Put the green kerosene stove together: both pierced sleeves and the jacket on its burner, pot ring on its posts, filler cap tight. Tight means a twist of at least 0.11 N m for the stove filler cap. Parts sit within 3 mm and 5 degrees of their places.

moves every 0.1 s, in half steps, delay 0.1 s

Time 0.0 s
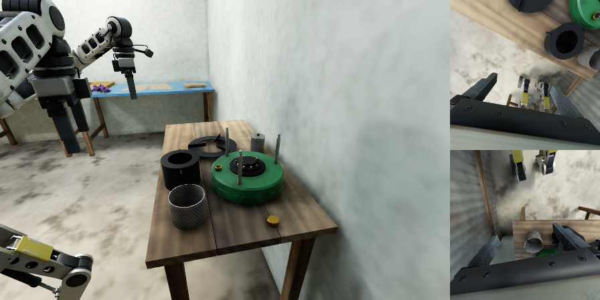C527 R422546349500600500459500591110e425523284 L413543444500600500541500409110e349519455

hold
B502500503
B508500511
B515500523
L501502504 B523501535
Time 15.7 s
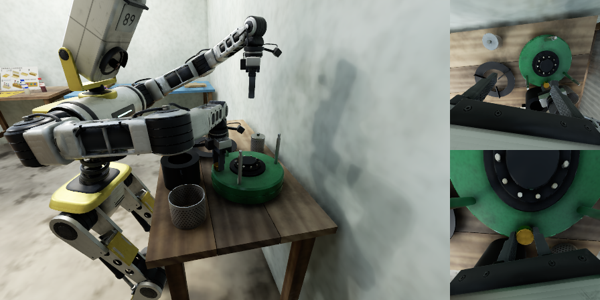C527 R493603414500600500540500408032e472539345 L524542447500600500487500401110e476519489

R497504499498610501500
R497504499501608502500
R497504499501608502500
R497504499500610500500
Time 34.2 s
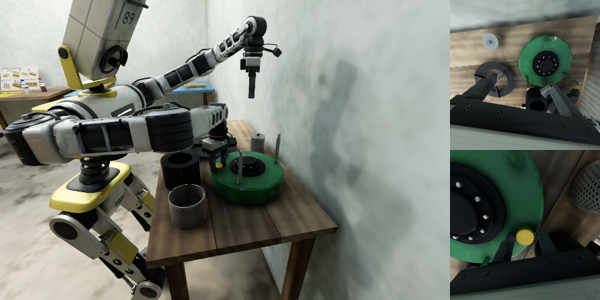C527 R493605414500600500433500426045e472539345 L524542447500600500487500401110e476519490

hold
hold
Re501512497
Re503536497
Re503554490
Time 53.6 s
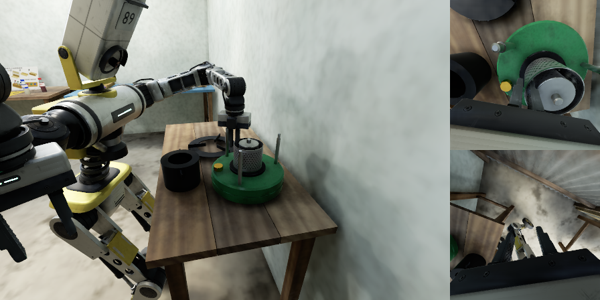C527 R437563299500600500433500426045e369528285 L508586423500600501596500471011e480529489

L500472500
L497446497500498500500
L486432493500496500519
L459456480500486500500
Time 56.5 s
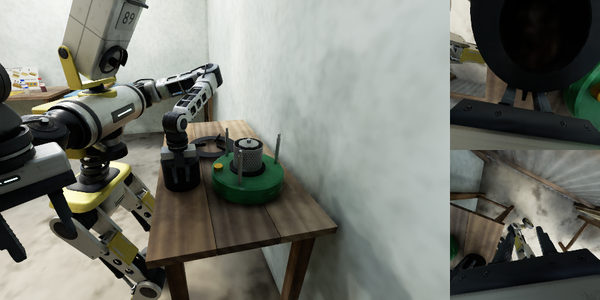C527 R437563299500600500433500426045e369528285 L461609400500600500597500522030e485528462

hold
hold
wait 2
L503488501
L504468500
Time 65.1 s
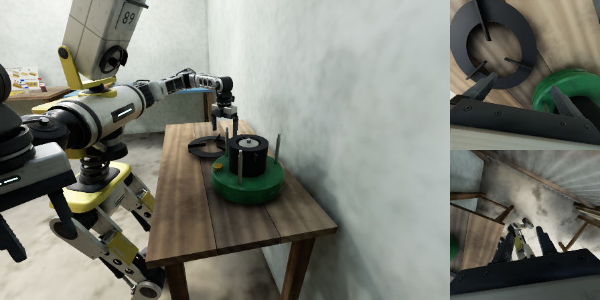C527 R437563299500600500433500426045e369528285 L498595471500600500576500435110e450540526

L493564520502514499500
L496540512502506499500
L500518504
hold
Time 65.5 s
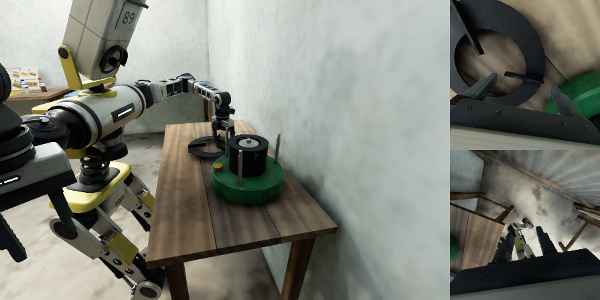C527 R437563299500600500433500426045e369528285 L496609476500600500568500427110e447545528

L500500500
hold
hold
L500508500
L500520500498500501500
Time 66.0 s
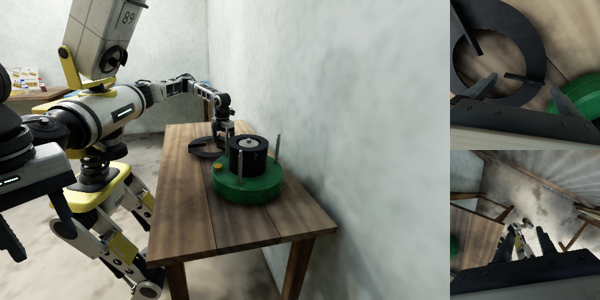C527 R437563299500600500433500426045e369528285 L496610476500600500568500427110e447545528

L500534500
L500542500
L500536500
L500524500499500498460
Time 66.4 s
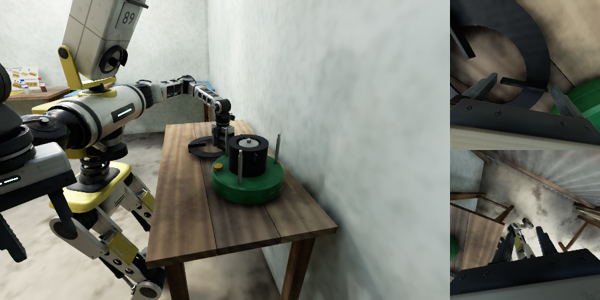C527 R437563299500600500433500426045e369528285 L496617476499600500568500427110e448546527

L500512500499500498460
L500506500500500500460
L500506500500500500490
L500506500500500500490
L500506500500500500490
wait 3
L502492499
L500476496
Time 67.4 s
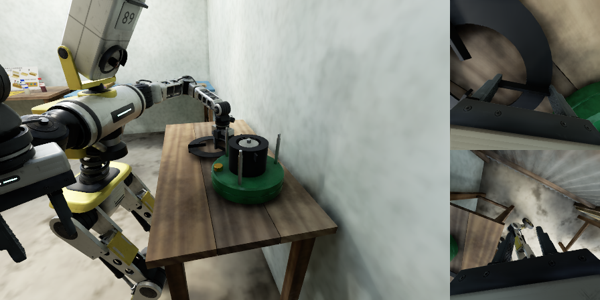C527 R437563299500600500433500426045e369528285 L496619476500600500568499427091e448547527

Re500500500 L499444487500508500500e504480499
L497418477503518501500
L498400468503524501500
L498398464503526501500
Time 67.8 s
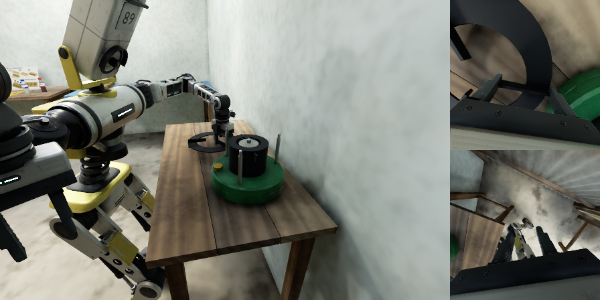C527 R437563299500600500433500426045e369528285 L496609473501600499563499423091e448544527

L498398464501528502500
L498400464501528502500
L497398465503528501500e527456476
L496400463503528501500
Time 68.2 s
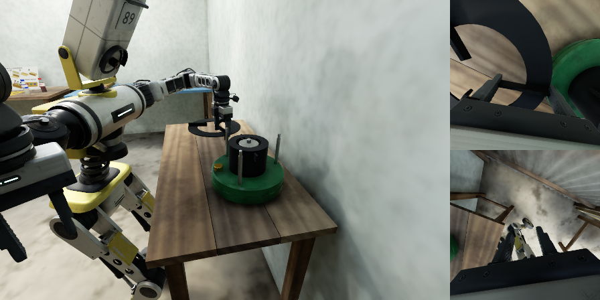C527 R437563299500600500433500426045e369528285 L496588466500600499546499411091e453538524

L500404457502528499500
L505414448502528499500
L515440429503530501500
L524468410501530502500
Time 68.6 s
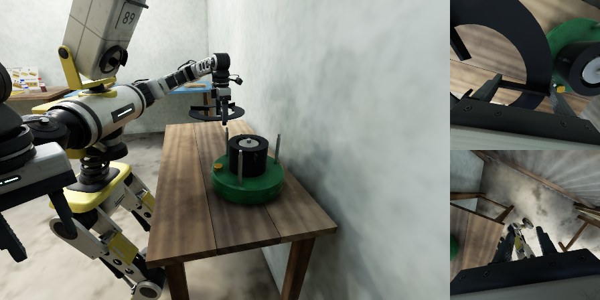C527 R437563299500600500433500426045e369528285 L496567456500600499526499404091e460529517

L531490401500530500500e560470418
L532496399502528499500
L531498399502528499500
L533500400502528499500
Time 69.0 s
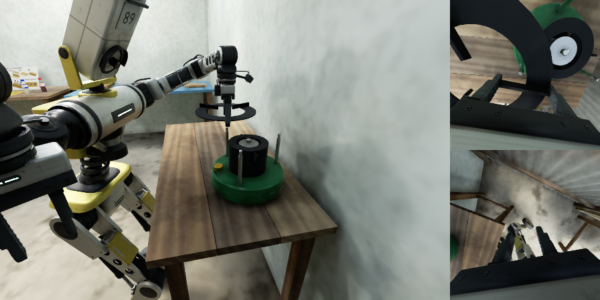C527 R437563299500600500433500426045e369528285 L502563436499600499504499400091e472523500

L536502401501530497500
L534506402501530497500
L532510407501528497500
L531514416502524499500
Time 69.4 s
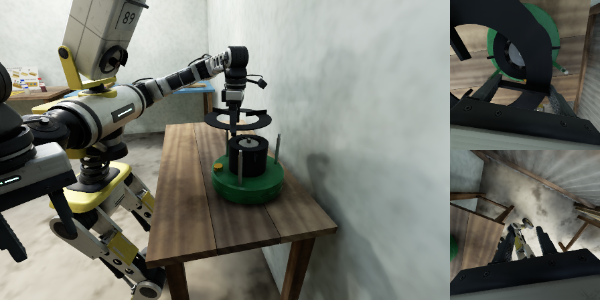C527 R437563299500600500433500426045e369528285 L509564414499600500481499402091e481523480

L525510440502516499500
L518506465
L509502485501500497500
hold
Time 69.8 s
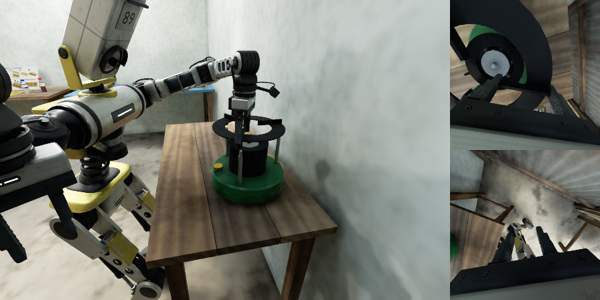C527 R437563299500600500433500426045e369528285 L514567400499600500468499405091e484524465

hold
L501496502504500499500
hold
hold
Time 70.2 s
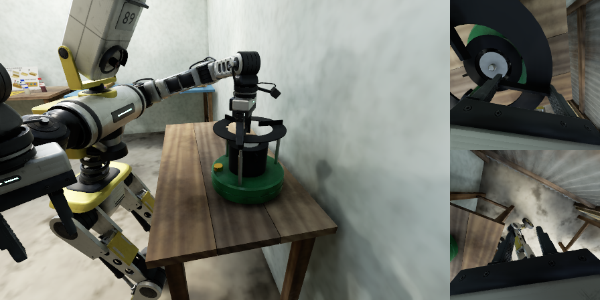C527 R437563299500600500433500426045e369528285 L514567400499600500468499405091e484524464

hold
L501508502
L501518504504500499500
L501524504
L501524502
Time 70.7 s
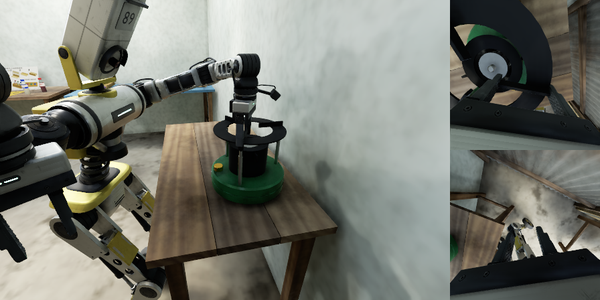C527 R437563299500600500433500426045e369528285 L514569400500600500468500405091e484525464

L500524500e500506504
L500518500e499502503
L500508500e498498501
hold
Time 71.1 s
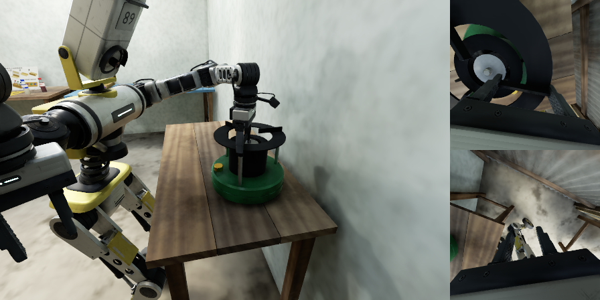C527 R437563299500600500433500426045e369528285 L514574400500600500468500405091e485527465

L501502502504500499500
hold
hold
L501504502502500499515
hold
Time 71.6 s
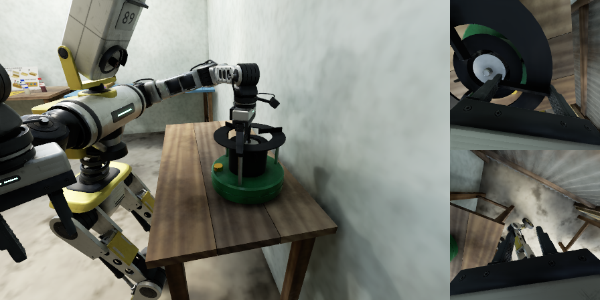C527 R437563299500600500433500426045e369528285 L514574400500600500468499405091e485527465

L500502500
hold
hold
hold
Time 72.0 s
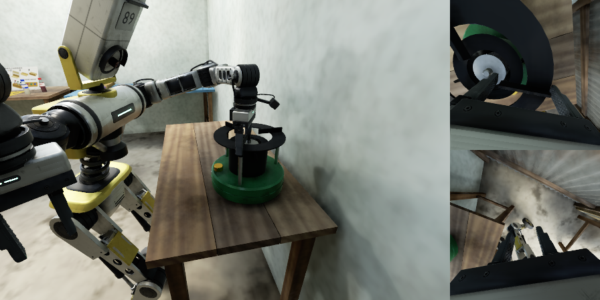C527 R437563299500600500433500426045e369528285 L514575400500600500468500405106e485527465

L500486500
L498468501
L494444502
L489432504499498498500
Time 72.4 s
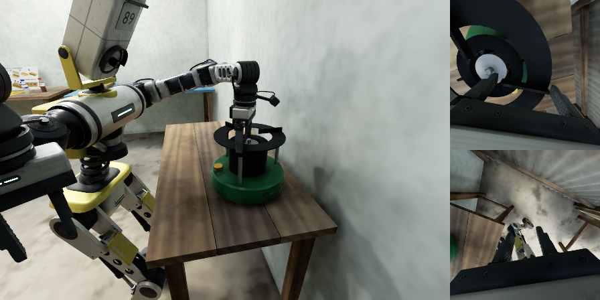C527 R437563299500600500433500426045e369528285 L514572400500600500468500405106e484525465

L481448506497492488500
L475474508493486477500
L470492512492482471500
L467498513492480469500
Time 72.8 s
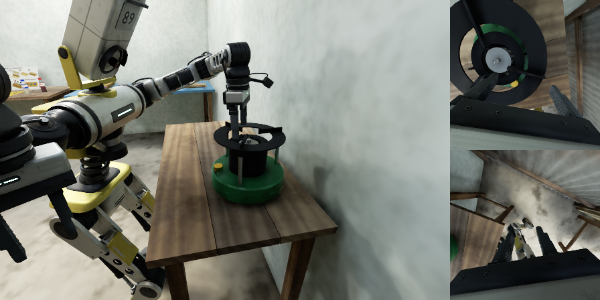C527 R437563299500600500433500426045e369528285 L510561401509600498474500404106e482520469

L465502514494480468500
L463504515496480469460
L462504513496480469460
L462504513498480468465
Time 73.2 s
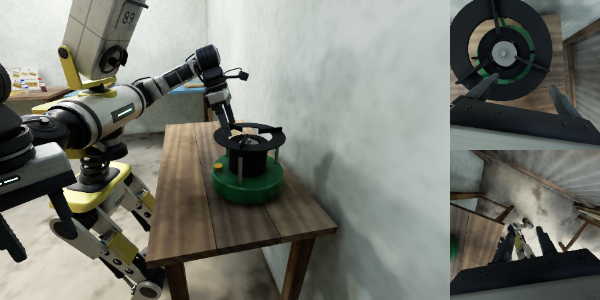C527 R437563299500600500433500426045e369528285 L503561405533594497489500401088e479516478

L463506515500480468500e484468493
L462508513500480468500
L462506513501480470500
L463508515503478469500
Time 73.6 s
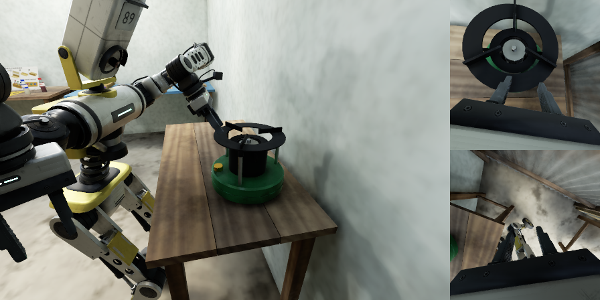C527 R437563299500600500433500426045e369528285 L495563407555583502503500400053e475509477

L464512512505480470500
L468518511504482473500e483464436
L470542512502488484500e485472441
L474572510e503504449
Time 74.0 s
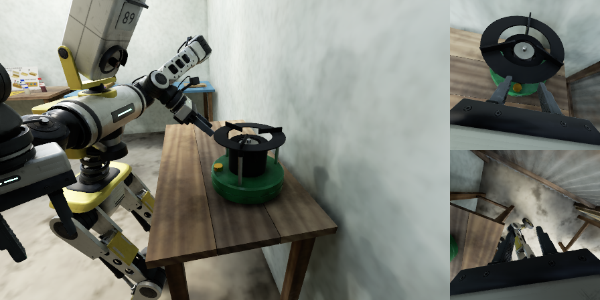C527 R437563299500600500433500426045e369528285 L487565410571569513518500402053e473503466

L485596506500500500500
L494606502500500500500
L497604499
L499596498
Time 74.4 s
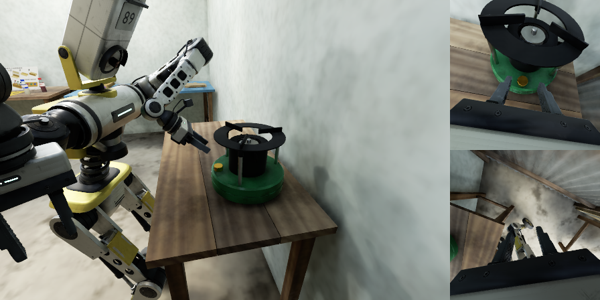C527 R437563299500600500433500426045e369528285 L484584412573567515520500402053e476508454

L500572500
L498544501
L498520501
L500506500
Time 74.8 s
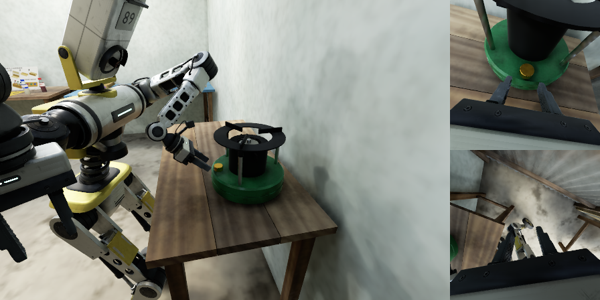C527 R437563299500600500433500426045e369528285 L484600412573567515520500402053e480518446

hold
hold
hold
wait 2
L512504502
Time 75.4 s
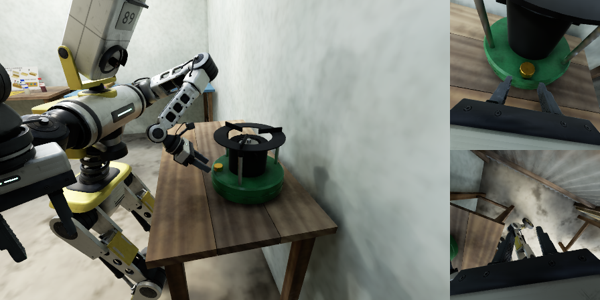C527 R437563299500600500433500426045e369528285 L484601412573567515520500402053e480519446

L523508504
L535514507
L542514509
L538510508
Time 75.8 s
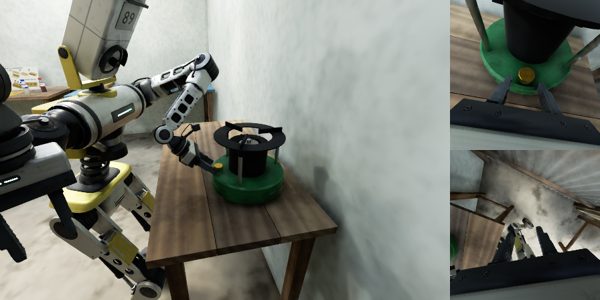C527 R437563299500600500433500426045e369528285 L489603413573567515520500402053e481519449

L526506507500500500460
L514502503500500500460
L504500500500500500461
L503500503500500500500
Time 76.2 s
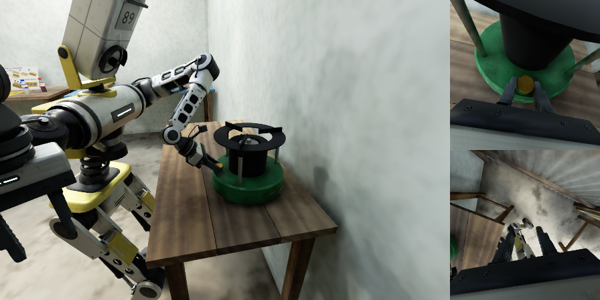C527 R437563299500600500433500426045e369528285 L494604414573567515520500402033e482520452

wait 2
L504500500500516500500
L504500500500532500500
L504500500500540500500
L504500499500540500500
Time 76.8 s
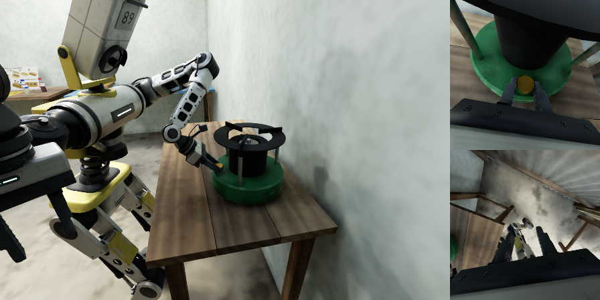C527 R437563299500600500433500426045e369528285 L494604413574567506508500400033e481518455

L504500499500538500500
L504500499500538500500
L504500499500540500500e495500569
L502500499500542500500e497518588
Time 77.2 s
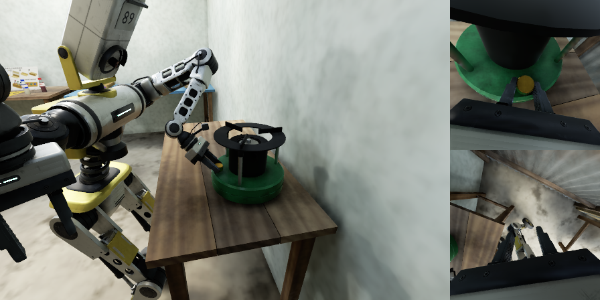C527 R437563299500600500433500426045e369528285 L494604413573567485480500402033e480515464

L499500498500542500500e494530597
L497500499500538500500e490530593
L496500501500526500500
hold
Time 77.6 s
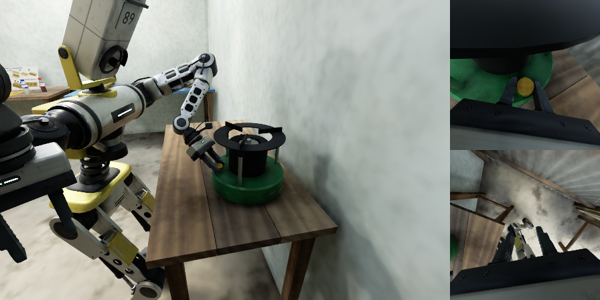C527 R437563299500600500433500426045e369528285 L495604412566567465454500411033e479520482

hold
hold
hold
L494500502502504499528
hold
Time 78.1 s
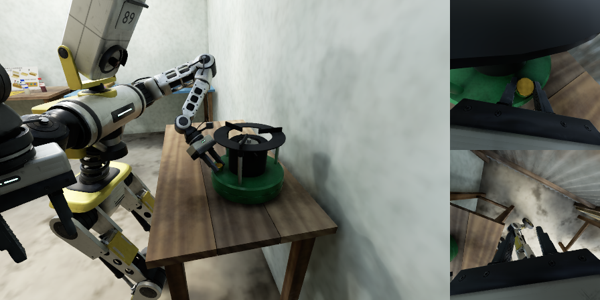C527 R437563299500600500433500426045e369528285 L495604412565567463450500413032e479521485

L496500501500502500500
hold
L494500502501498504500e499506507
L487498510504494509500e496510517
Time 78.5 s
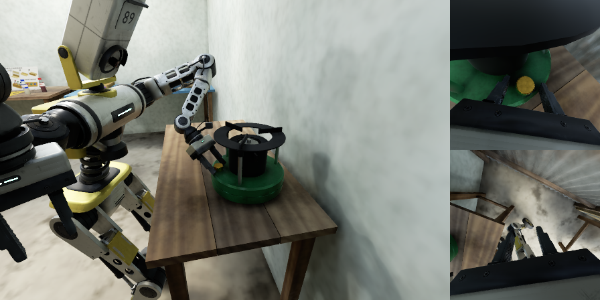C527 R437563299500600500433500426045e369528285 L494604413564567463450500414060e479521485

L476498516505486517500e496508517
L469498519507482523500e496504512
L462500518509480527500e498496501
L458500513509480529500e499486487
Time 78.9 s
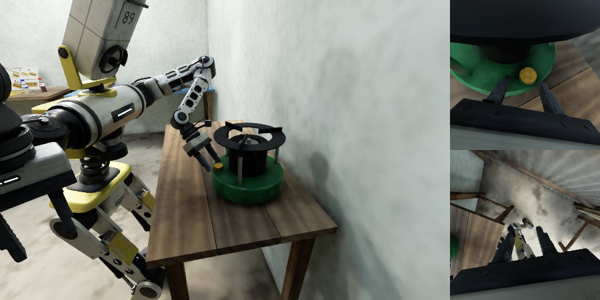C527 R437563299500600500433500426045e369528285 L488604416558577472459498409060e478522488

L454496508509480529500
L453496506509478527500
L450496505510478526500
L451496501510478526500
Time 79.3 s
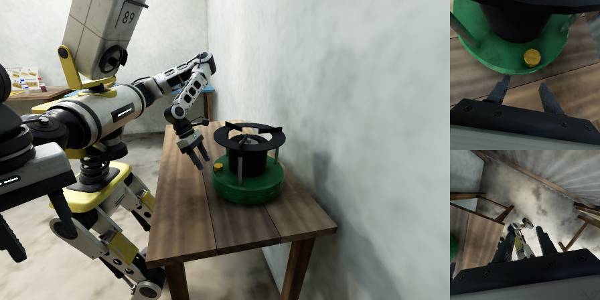C527 R437563299500600500433500426045e369528285 L478603418544589486475497403060e478519485

L456496498508482525500
L465498499506486521500
L476498499503490514500
hold
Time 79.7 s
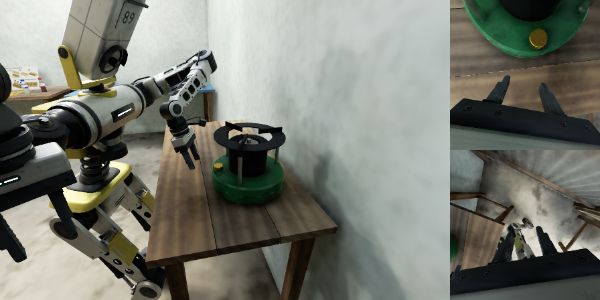C527 R437563299500600500433500426045e369528285 L470602418530595496487500401060e479517479

hold
hold
hold
hold
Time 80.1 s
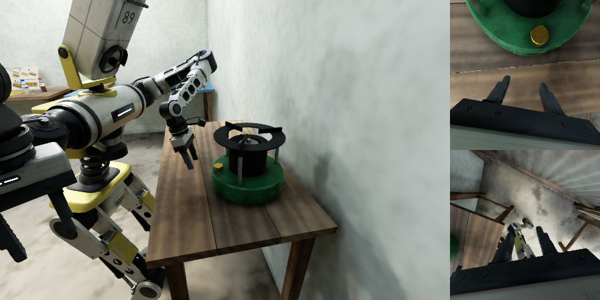C527 R437563299500600500433500426045e369528285 L469602418529596496488500401060e479517479

hold
hold
hold
hold
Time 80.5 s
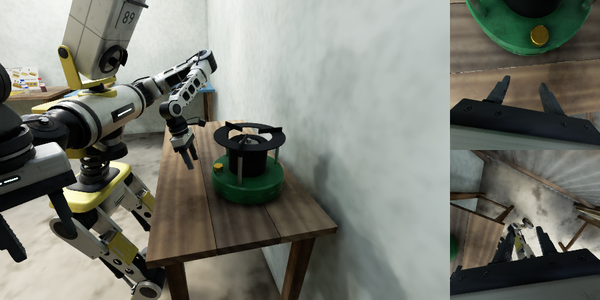C527 R437563299500600500433500426045e369528285 L469602418529596496488500401060e479517479

done
